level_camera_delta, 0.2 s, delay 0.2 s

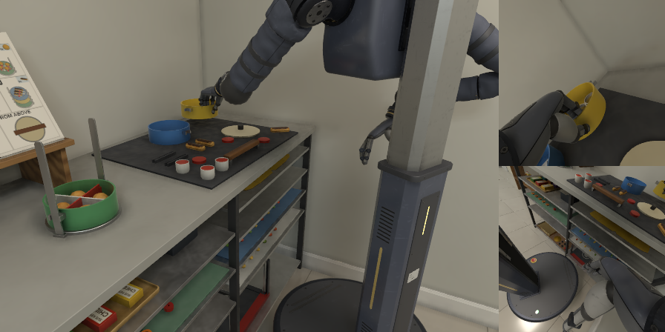R 458 443 1129, 15 92 -36, -97 21 12, 96, tips 15 -12 123, 21 106 124, 4 106 125, -13 107 122, -28 104 102. L -155 360 1478, -21 93 30, 55 36 -75, 0, tips 16 -39 125, 22 -56 126, 4 -52 124, -12 -53 122, -27 -61 110. Base. Camera 1253, 0 39 92, 100 0 0

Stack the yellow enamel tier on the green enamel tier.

R500500500t500500500i500500500m500500500r500500500l500500500 L500468500501500501499t501480493i499511496m500502499r501504498l500501500 B500500500
